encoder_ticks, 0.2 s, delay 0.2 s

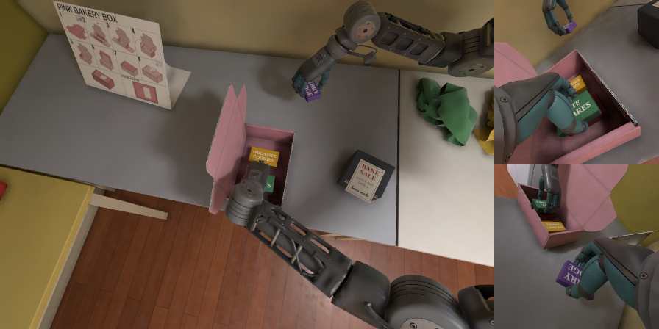R joints -2 12 -3 116 26 -78 -20, 478 -211 904, 0 0 -100, 87 49 0, 45, tips 15 14 125, 21 73 125, 4 74 125, -12 74 122. L joints 53 22 -65 54 93 -64 -77, 588 104 837, 0 1 -100, 4 100 1, 50, tips 16 -14 124, 21 -79 126, 4 -79 126, -13 -78 122. Torso joints 674. Base. Camera 541 273 1545, 14 -29 -95, -98 -18 -9
2030,2189,2018,3365,2347,1159,1821,45,15,14,125,21,73,125,4,74,125,-12,74,122,2646,2296,1314,2660,3107,1315,1177,50,16,-14,124,21,-79,126,4,-79,126,-13,-78,122,674,0,0,2048

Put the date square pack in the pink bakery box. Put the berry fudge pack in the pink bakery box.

2037,2187,2012,3364,2344,1156,1824,29,16,27,123,21,67,124,5,71,125,-12,73,121,2640,2289,1315,2647,3104,1322,1166,35,16,-26,123,21,-72,125,4,-76,125,-13,-76,121,674,0,0,2048
